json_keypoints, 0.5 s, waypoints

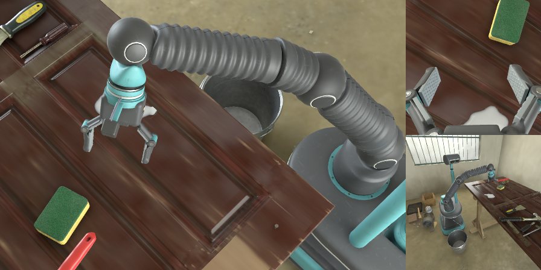R 379 559 925, -23 46 -86, 82 57 8, 96. Camera 0 769 1892, 28 -33 -90, -71 -70 4
{"arm": {"points": [406.8, 504.1, 1028.3, 331.4, 526.0, 920.5, 426.4, 591.9, 929.9]}}

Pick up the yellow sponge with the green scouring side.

{"arm": {"points": [411.6, 577.2, 994.1, 333.7, 634.5, 902.4, 444.6, 668.2, 902.5]}}
